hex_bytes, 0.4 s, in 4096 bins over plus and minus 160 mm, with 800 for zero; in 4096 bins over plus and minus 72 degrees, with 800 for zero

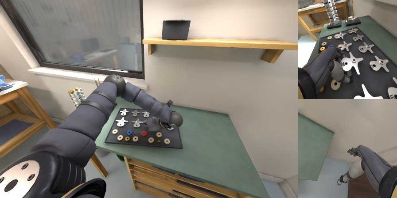R 545 275 132, 0 100 0, 51 0 86, 96, tips 15 -12 123, 21 106 124, 4 106 125, -13 107 122, -28 104 102. L 28 522 427, 4 89 45, 100 0 -8, 29, tips 15 -17 110, 16 -77 111, 6 -45 63, -10 -42 56, -22 -42 51. Base. Head 30 36. Camera 554, 0 59 81, 100 0 0

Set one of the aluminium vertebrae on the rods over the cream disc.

800800800800800800000800800800800800800800800800800800800800800800A2C66860D7A57E2801DAC800800800800800800800800800800800800800800800800800800800800
